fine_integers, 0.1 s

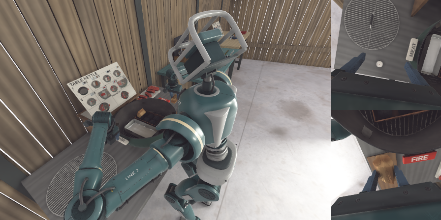R 332 -277 251, 0 -19 -98, 100 2 -1, 43. L 390 304 301, 30 0 -95, -1 -100 0, 110. Base. Camera -122 529 856, 45 -65 -61, -85 -52 -7
33205,-27656,25060,20988,21506,-2046,4329,39015,30423,30089,-31015,136,-4814,11000,0,0,0

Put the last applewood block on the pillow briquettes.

34285,-22349,25513,21225,21419,-2094,3332,39000,30435,30039,-31023,137,-4807,11000,-5,-6,1
